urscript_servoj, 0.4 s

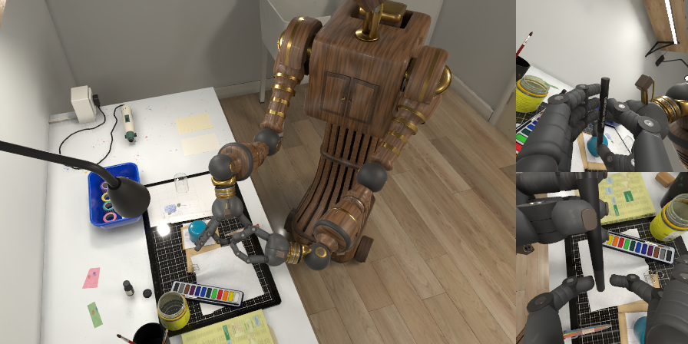R joints 41 -3 82 18 -93 58, 739 -128 131, 45 37 -81, 63 -78 0, 20, tips 0 -19 129, 23 103 129, 0 18 131, -23 102 129. L joints 45 -11 43 97 -60 28, 772 -90 201, 39 -90 20, -79 -21 58, 6, tips 0 14 144, 23 -9 146, 0 -9 146, -23 -9 146. Torso joints 655. Camera 1332 264 1186, -61 -32 -73, -46 89 0
servoj([0.7096, -0.0540, 1.4227, 0.3223, -1.6204, 1.0134]) # right
rq_move(215) # right
set_thumb([0.000, -0.019, 0.129]) # right
set_index([0.023, 0.103, 0.129]) # right
set_middle([0.000, 0.018, 0.131]) # right
set_ring([-0.023, 0.102, 0.129]) # right
servoj([0.7918, -0.1880, 0.7528, 1.6870, -1.0397, 0.4869]) # left
rq_move(244) # left
set_thumb([0.000, 0.014, 0.144]) # left
set_index([0.023, -0.009, 0.146]) # left
set_middle([0.000, -0.009, 0.146]) # left
set_ring([-0.023, -0.009, 0.146]) # left
set_torso([0.655])

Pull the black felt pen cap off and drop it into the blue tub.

servoj([0.7083, -0.0516, 1.4262, 0.3232, -1.6223, 1.0163]) # right
set_middle([0.000, 0.019, 0.131]) # right
set_ring([-0.023, 0.101, 0.130]) # right
servoj([0.8002, -0.1903, 0.7362, 1.6909, -1.0407, 0.4784]) # left
rq_move(255) # left
set_thumb([0.000, -0.017, 0.124]) # left
set_index([0.023, 0.008, 0.137]) # left
set_middle([0.000, 0.008, 0.137]) # left
set_ring([-0.023, 0.008, 0.137]) # left
